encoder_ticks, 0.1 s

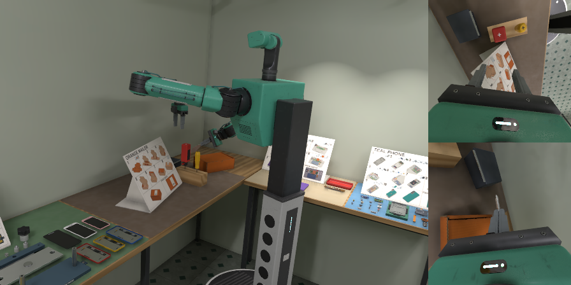R joints 79 36 -119 113 -5 -45 22, 590 -57 183, 71 46 -54, 57 8 82, 0. L joints 102 48 -104 117 95 -82 -26, 507 199 346, -1 0 -100, -100 7 1, 60. Torso joints 842. Base. Camera -1084 1370 801, 71 -65 -26, -66 -75 7
2945,2461,694,3334,1986,1535,2302,0,3212,2589,862,3382,3131,1118,1754,60,842,0,0,2048

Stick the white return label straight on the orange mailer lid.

2927,2537,690,3366,1945,1512,2321,0,3212,2589,863,3382,3131,1117,1754,60,841,0,0,2048
